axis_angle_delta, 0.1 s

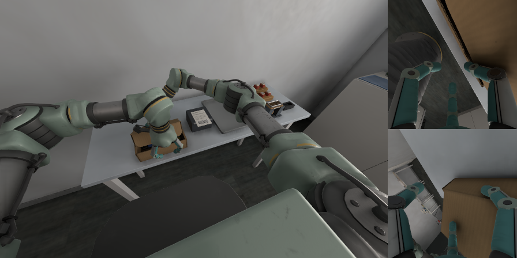R 604 15 110, -12 72 -69, -78 -50 -38, 118, tips 0 -68 147, 55 39 147, -57 34 147. L 408 -27 99, 7 1 -100, 100 1 7, 51, tips 0 35 147, 29 -16 147, -29 -16 147. Base. Head -20 48. Camera 101 -28 546, 62 -23 -75, -35 -94 0

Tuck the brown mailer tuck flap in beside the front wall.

right position: -0.1 0.1 0.0; rotation: -0.45 0.74 -0.50 0.3; gripper: 11.6; thumb: 0.0 0.0 0.0; index: -0.4 0.0 0.0; middle: 0.2 0.1 0.0
left position: -0.8 0.1 0.5; rotation: -0.33 -0.95 0.00 0.4; gripper: 5.2; thumb: 0.0 0.2 -0.1; index: 0.0 0.0 0.0; middle: 0.0 0.1 0.0
base: 0.0 0.0 0.0
